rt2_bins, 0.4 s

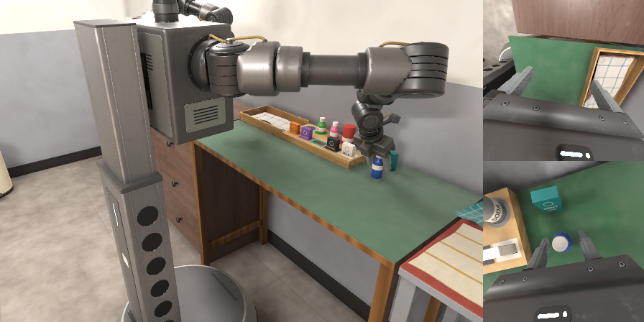R 558 -364 48, 47 -3 -88, -5 -100 0, 54. L 437 317 167, 1 0 -100, 99 -16 1, 110. Base. Camera -369 -887 547, 53 72 -44, 80 -60 -2

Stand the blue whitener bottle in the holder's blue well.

0 128 128 128 128 128 128 139 128 128 128 128 128 128 0 128 128 128
